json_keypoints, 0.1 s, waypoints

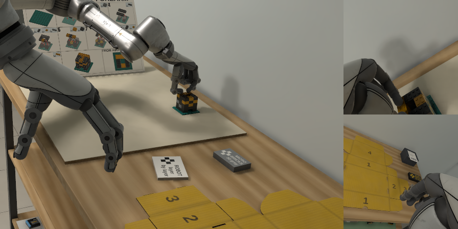R 491 -402 279, 0 0 -100, 100 0 0, 104, tips 9 -10 133, 25 112 135, 7 113 135, -11 113 131. L 679 450 61, 8 -1 -100, -84 -54 -6, 4, tips 18 -36 118, 19 -64 120, 7 -47 77, -11 -44 69. Base. Camera 618 -997 598, 2 92 -39, 100 2 8
{"right": {"points": [490.7, -402.6, 399.1, 428.8, -402.4, 279.2, 552.5, -402.4, 279.1], "thumb": [8.8, -10.0, 133.1], "index": [24.9, 112.2, 134.9], "middle": [6.5, 112.7, 135.3], "ring": [-11.4, 113.1, 131.3]}, "left": {"points": [669.0, 450.7, 180.6, 668.7, 443.8, 60.2, 688.5, 456.5, 61.7], "thumb": [17.6, -35.8, 118.2], "index": [19.1, -64.2, 120.5], "middle": [6.9, -47.0, 76.8], "ring": [-10.7, -43.5, 69.1]}, "base": [0.0, 0.0, 0.000]}

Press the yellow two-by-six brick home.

{"right": {"points": [491.8, -400.2, 400.0, 429.8, -400.5, 280.1, 553.5, -400.4, 279.9]}, "left": {"points": [665.1, 458.3, 167.2, 667.7, 444.9, 47.4, 687.8, 457.7, 48.8], "thumb": [16.1, -31.5, 121.6], "index": [17.4, -70.8, 124.4], "middle": [6.9, -47.0, 77.9], "ring": [-10.7, -43.5, 71.5]}, "base": [-0.1, -0.1, -0.001]}
